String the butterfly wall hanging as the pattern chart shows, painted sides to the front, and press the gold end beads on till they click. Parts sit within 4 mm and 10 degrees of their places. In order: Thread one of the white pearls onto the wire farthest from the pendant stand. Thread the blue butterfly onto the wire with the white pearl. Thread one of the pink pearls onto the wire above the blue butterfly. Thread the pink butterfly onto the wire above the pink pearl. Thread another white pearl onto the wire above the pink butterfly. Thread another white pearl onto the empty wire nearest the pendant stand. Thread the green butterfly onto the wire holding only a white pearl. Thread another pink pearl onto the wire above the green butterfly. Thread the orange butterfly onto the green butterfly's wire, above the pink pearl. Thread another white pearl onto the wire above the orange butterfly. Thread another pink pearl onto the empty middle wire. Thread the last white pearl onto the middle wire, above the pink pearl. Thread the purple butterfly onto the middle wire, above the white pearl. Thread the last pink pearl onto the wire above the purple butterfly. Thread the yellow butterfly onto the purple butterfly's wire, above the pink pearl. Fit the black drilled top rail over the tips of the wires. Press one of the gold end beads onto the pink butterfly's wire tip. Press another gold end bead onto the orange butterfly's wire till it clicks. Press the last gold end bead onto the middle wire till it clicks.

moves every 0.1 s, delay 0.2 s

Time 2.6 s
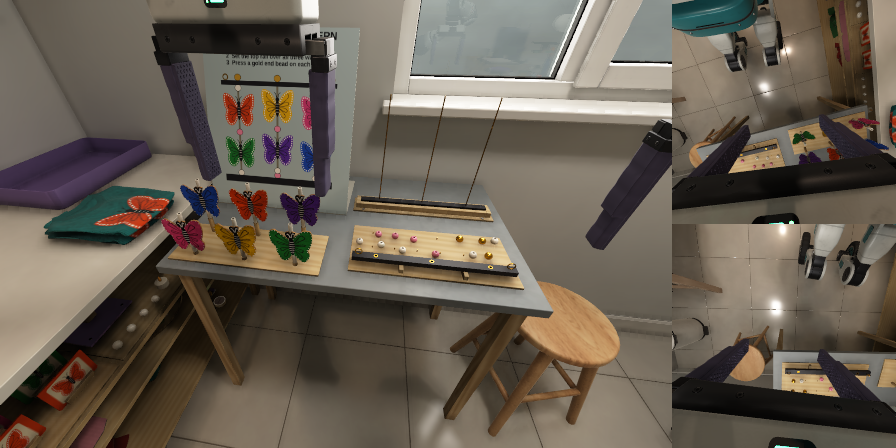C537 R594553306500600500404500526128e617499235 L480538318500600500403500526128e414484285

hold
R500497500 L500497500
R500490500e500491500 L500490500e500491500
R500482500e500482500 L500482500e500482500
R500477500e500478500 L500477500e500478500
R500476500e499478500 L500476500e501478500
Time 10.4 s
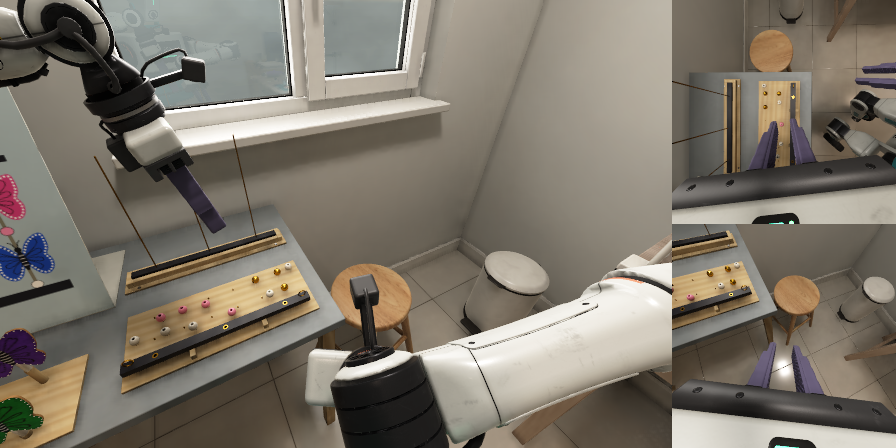C537 R511607302503584554600500493030e582540279 L451566337520597515559500419023e381513279

B559500500
B554500500
B547500500
B539500500
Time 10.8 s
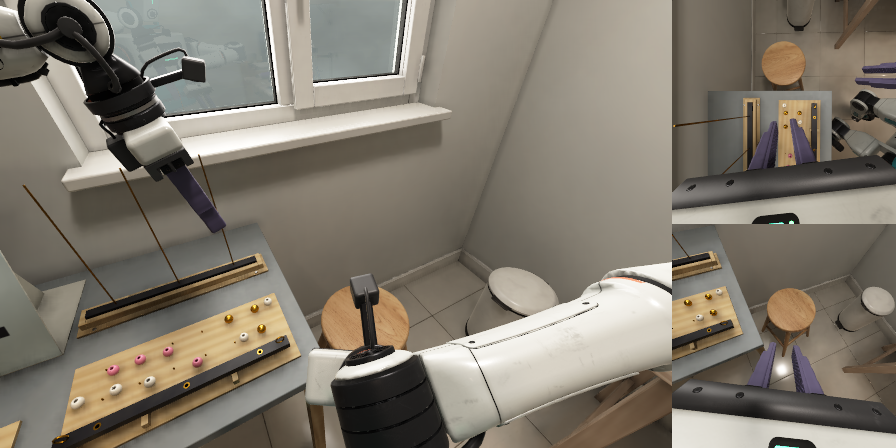C537 R511607301503584554600500493030e582540279 L451566337520597514559500419023e381513279

B529500500
B519500500
B509500500
B502500503
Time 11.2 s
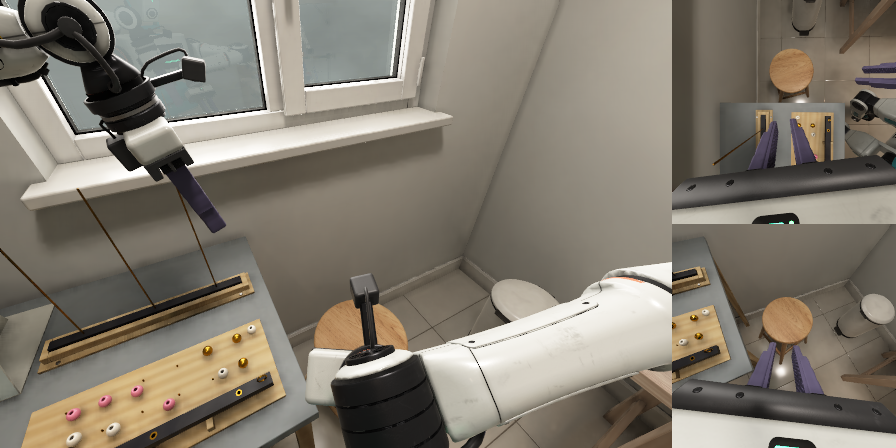C537 R511607301503584554600500493030e582540279 L451567337520597514559500419023e381513279

B500500511
B500500521
L499500500 B500500532
R499500500 B500500541
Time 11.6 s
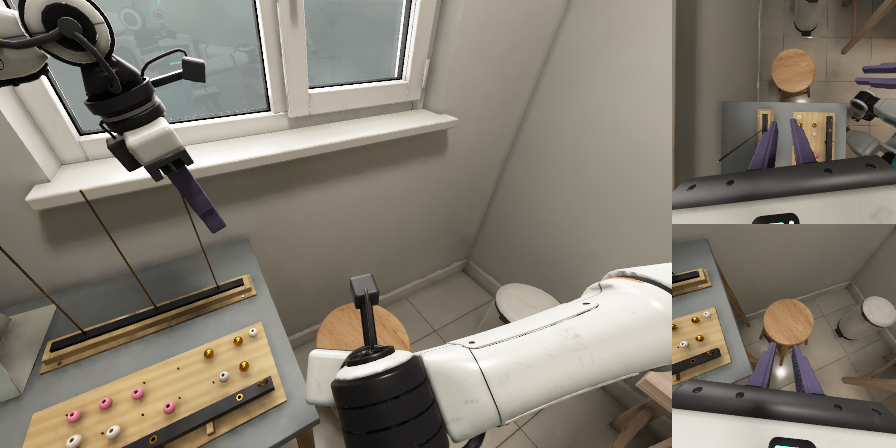C537 R511607302503584554600500493030e582540279 L451566337520597515559500419023e381513279

B501500549
B501500557
L499500500 B500500563
B500500568
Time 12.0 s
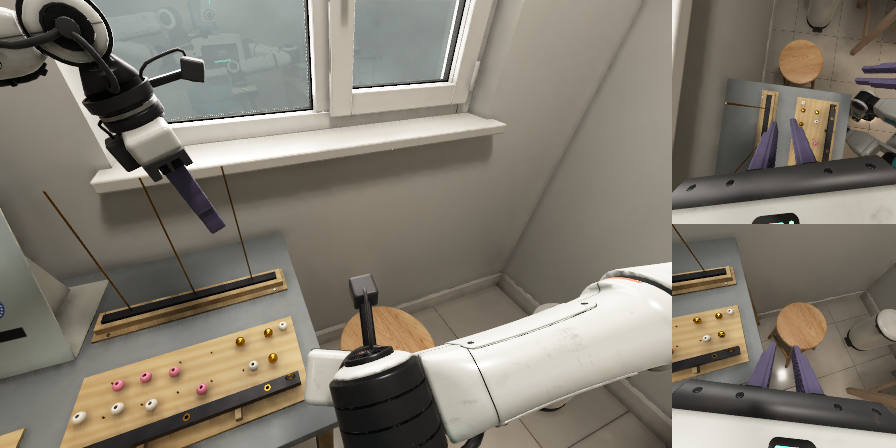C537 R510607302503584554600500493030e581540279 L451566337520597515559500419023e381513279

B500500573
B500500576
R499500500 L500500500500499500500 B500500577
B500500578
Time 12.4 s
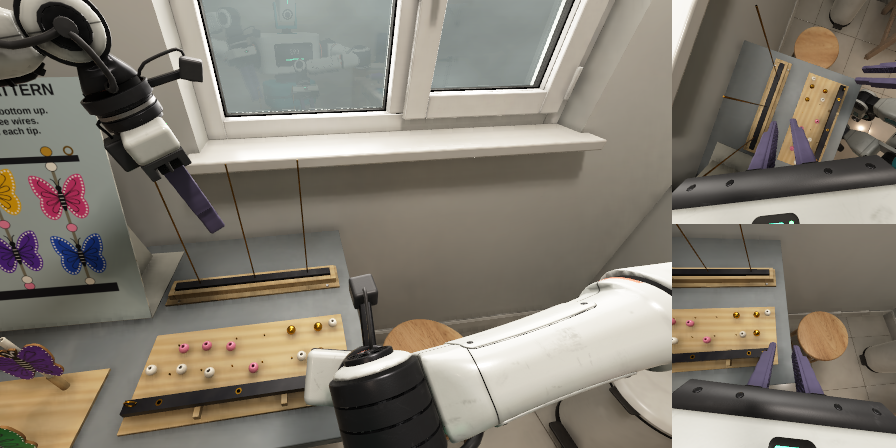C537 R510607302503584554600500493030e581540279 L451566337520597515559500419023e381514279

B500500577
B500500574
B500500570
B500500565
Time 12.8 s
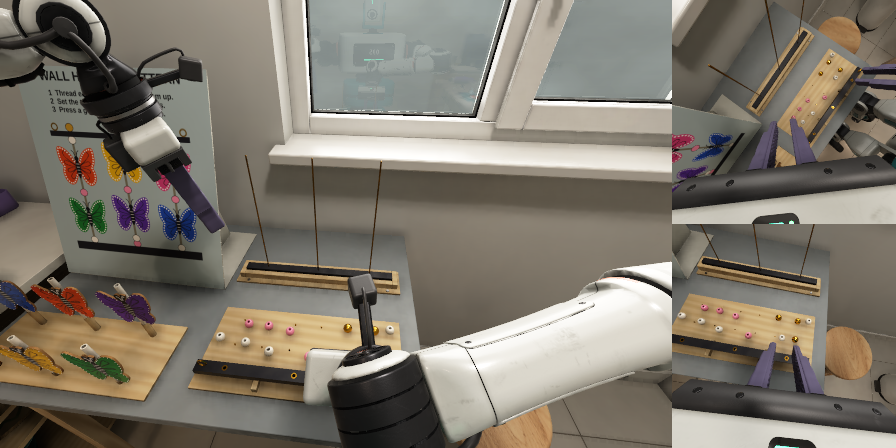C537 R510607302503584554600500493030e581540279 L451566337520597515560500420023e381514279

B500500559
R501500500 B500500551
B500500543
L501500500 B500500535
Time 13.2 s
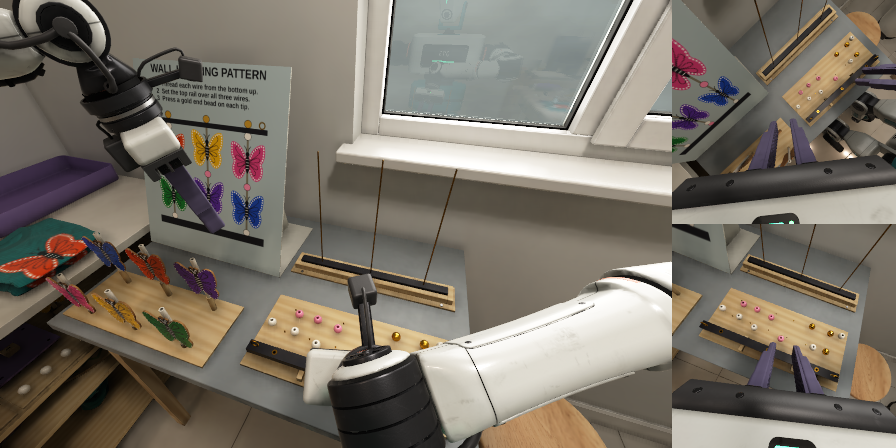C537 R510607302503584554600500493030e581540279 L451566337520597515560500420023e381514279

B500500525
B500500515
R501500500 L502500501500501500500
hold
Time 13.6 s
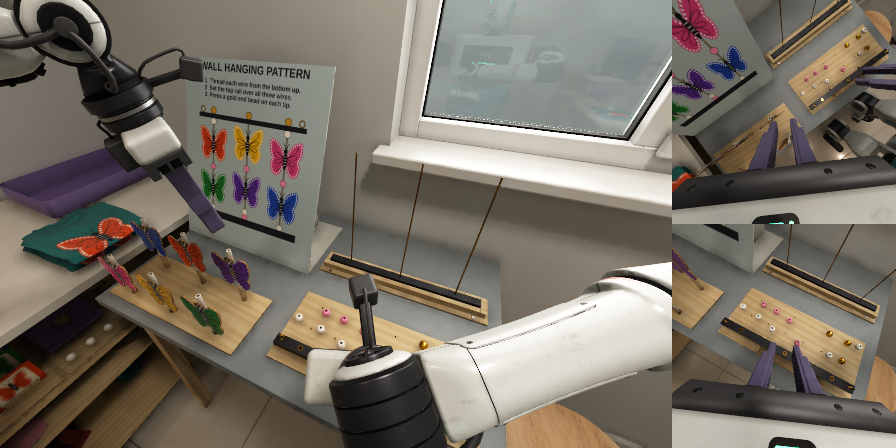C537 R511607302503584554600500493030e581540279 L451566337520597515560500420023e381514279

hold
hold
L499500500
L495502502
L488504505500499500500
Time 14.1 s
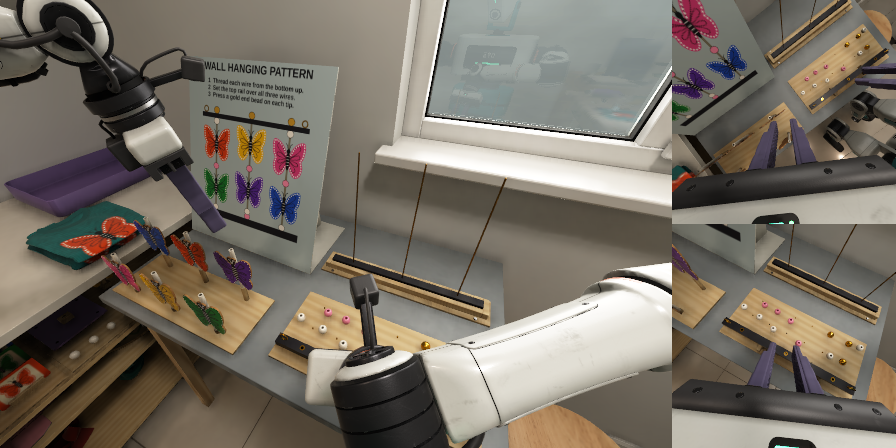C537 R511607302503584554600500493030e582540279 L451566337521597515559500419023e381513279

L478508509500498499500
L469511512501498499500
L463513514501498499500
L460514516501498499500
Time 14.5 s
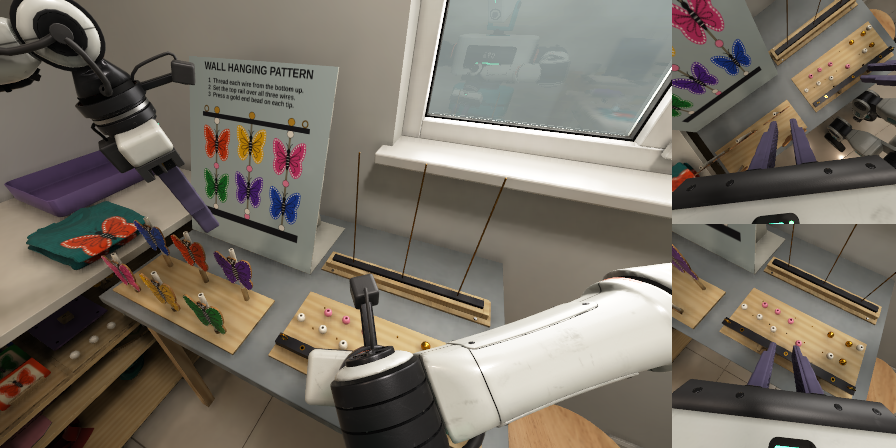C537 R511607302503584554600500493030e582540279 L444569340521597515561499421023e377519277

L459515516501497500500
L458515516501497500500
L458514517501497499500
L458514517501497500500
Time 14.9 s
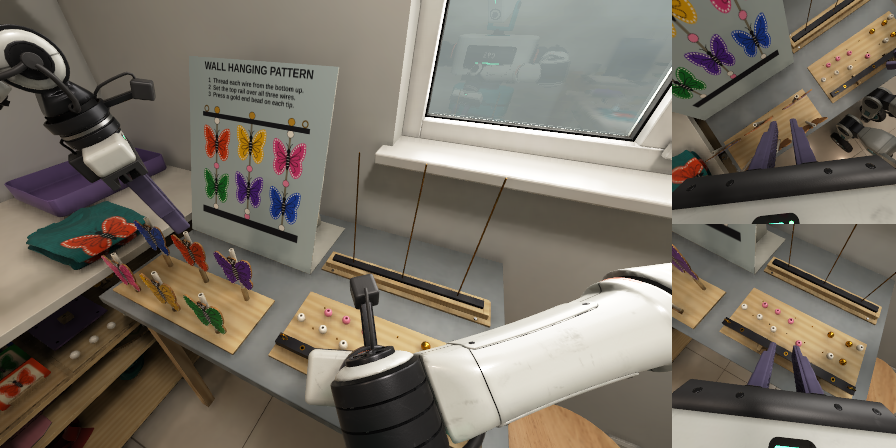C537 R511607302503584554600500494030e582540279 L426575347522596518564499423023e373526272

L459514516501497500500
L460514516501497500500
L462513515502497500500
L467511514502498500500
